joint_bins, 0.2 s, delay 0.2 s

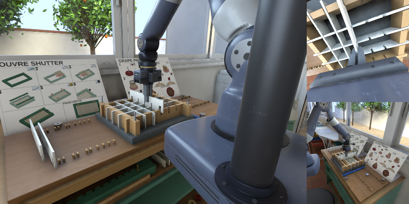R joints -12 39 99 0 42 -3, 458 87 118, 0 0 -100, 27 -96 0, 4. Torso joints 513. Base. Camera -182 360 317, 87 -40 -29, -42 -91 2

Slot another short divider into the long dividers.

128 133 129 128 121 128 0 128 128 128 128
